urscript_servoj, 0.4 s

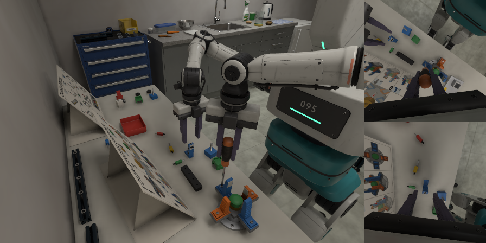R joints 130 60 -125 120 -73 82 145, 384 -275 112, 1 0 -100, -100 3 -1, 52. L joints 136 -2 -116 82 -40 78 108, 401 -53 212, 0 1 -100, -65 76 0, 30. Torso joints 281. Base. Camera 726 263 636, -40 -71 -57, -86 50 -2
servoj([2.2693, 1.0411, -2.1755, 2.0886, -1.2759, 1.4265, 2.5252]) # right
rq_move(151) # right
servoj([2.3660, -0.0342, -2.0162, 1.4265, -0.6947, 1.3562, 1.8816]) # left
rq_move(195) # left
set_torso([0.281])
set_base([0.000, 0.000, 0.0000])

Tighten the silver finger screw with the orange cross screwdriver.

servoj([2.2673, 1.0405, -2.1761, 2.0866, -1.2761, 1.4255, 2.5238]) # right
servoj([2.2345, 0.0246, -1.8635, 1.4448, -0.8733, 1.4362, 1.0303]) # left
rq_move(255) # left
set_base([0.000, 0.000, -0.0001])
